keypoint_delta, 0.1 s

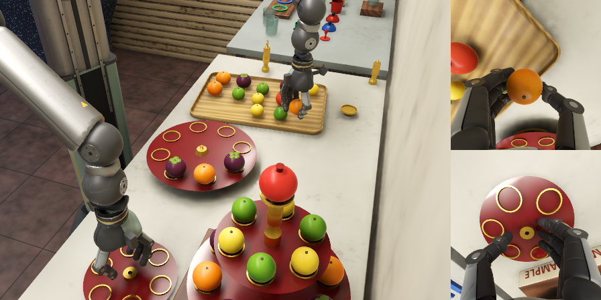R -215 739 530, 0 100 0, 67 0 75, 43, tips 0 -32 145, 23 29 146, 0 29 146, -23 29 146. L 220 716 1080, 0 100 -2, 38 -1 -93, 40, tips 0 27 144, 23 -27 146, 0 -30 147, -23 -23 146. Base. Camera 1585, 0 63 78, 100 0 0

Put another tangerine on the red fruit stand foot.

R500500500503501503497501496t500500500i500500500m500500500r500500500 L456482478499500515500499483t500495499i500503500m500506499r500500500 B500500500
